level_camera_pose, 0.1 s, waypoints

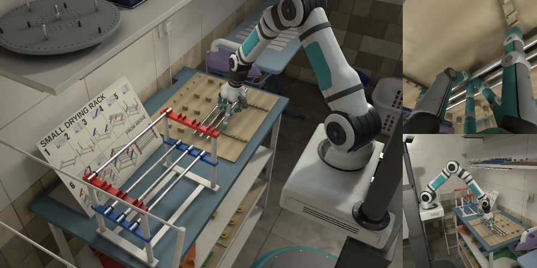R 107 1026 1288, -14 99 8, -86 -16 48, 8, tips 0 -12 146, 98 -32 141, 6 10 146, -7 10 146, -98 -32 140. Base. Camera 1921, 0 67 75, 100 0 0
R527757572486599508414484548008t500500500i500500500m500500500r500500500l500500500 B500500500

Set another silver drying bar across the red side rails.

R524742567484598508414482548000t500518488i501500499m492486490r507487491l507502504
